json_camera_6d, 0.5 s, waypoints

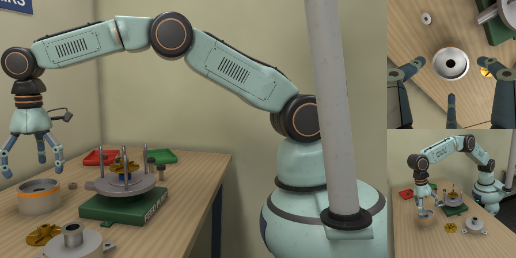R -392 93 749, 1 98 20, 26 19 -95, 110, tips 0 -63 146, 54 31 146, -54 31 146. Base. Camera 356, 0 -98 -20
{"arm": {"position": [-0.392, 0.093, 0.749], "rotation": [0.965, -0.061, 0.256, 0.263, 0.192, -0.945], "gripper": 0.110, "thumb": [0.000, -0.063, 0.146], "index": [0.054, 0.031, 0.146], "middle": [-0.054, 0.031, 0.146]}, "base": [0.000, 0.000, 0.000]}

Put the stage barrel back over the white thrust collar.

{"arm": {"position": [-0.394, 0.152, 0.762], "rotation": [0.965, -0.054, 0.257, 0.263, 0.194, -0.945], "gripper": 0.110, "thumb": [0.000, -0.064, 0.146], "index": [0.055, 0.031, 0.146], "middle": [-0.054, 0.031, 0.146]}, "base": [0.000, 0.000, 0.000]}
